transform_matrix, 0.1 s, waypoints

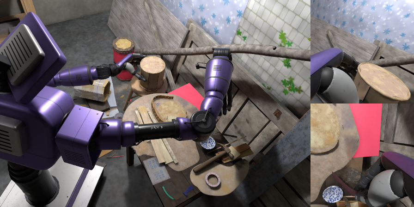R 596 -918 738, -81 -27 -52, 56 -7 -83, 0, tips 24 73 218, 37 93 221, 7 88 219, -22 88 213, -48 92 191. L 947 -380 593, 24 -86 -46, -97 -16 -20, 154, tips 26 10 218, 37 -174 219, 7 -167 219, -21 -166 212, -48 -167 187. Camera -388 -710 1925, 61 10 -78, 26 -96 8
right matrix: -0.186 0.556 -0.811 0.596 0.961 -0.070 -0.268 -0.918 -0.205 -0.829 -0.521 0.738; gripper: 0.000; thumb: 0.024 0.073 0.218; index: 0.037 0.093 0.221; middle: 0.007 0.088 0.219; ring: -0.022 0.088 0.213; little: -0.048 0.092 0.191
left matrix: -0.097 -0.966 0.238 0.947 -0.491 -0.162 -0.856 -0.380 0.866 -0.200 -0.459 0.593; gripper: 0.154; thumb: 0.026 0.010 0.218; index: 0.037 -0.174 0.219; middle: 0.007 -0.167 0.219; ring: -0.021 -0.166 0.212; little: -0.048 -0.167 0.187

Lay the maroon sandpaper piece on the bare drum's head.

right matrix: 0.191 0.566 -0.802 0.644 0.960 -0.279 0.033 -0.814 -0.205 -0.776 -0.596 0.759; thumb: 0.027 0.088 0.213; index: 0.036 0.082 0.217; middle: 0.007 0.087 0.217; little: -0.048 0.091 0.191
left matrix: -0.102 -0.963 0.250 0.949 -0.492 -0.169 -0.854 -0.381 0.865 -0.210 -0.456 0.594; gripper: 0.139; thumb: 0.026 -0.001 0.220; index: 0.036 -0.168 0.220; middle: 0.007 -0.164 0.219; little: -0.049 -0.166 0.187
